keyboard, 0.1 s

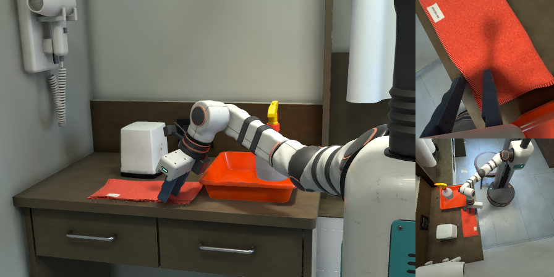R -90 394 1139, -42 88 22, 48 1 88, 38. Camera 1204, -1 23 97, 100 3 0

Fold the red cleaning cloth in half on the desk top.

> x14
